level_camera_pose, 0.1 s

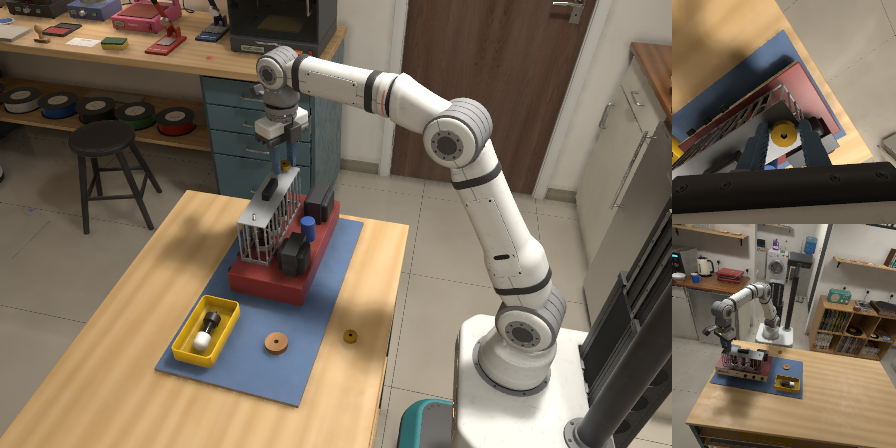R -102 647 965, 0 100 0, 70 0 72, 34. Base. Camera 1698, 1 65 76, 100 -2 0
R474662491500600500570500572034 B500500500

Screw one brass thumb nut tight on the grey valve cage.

R475662491500600500524499597034
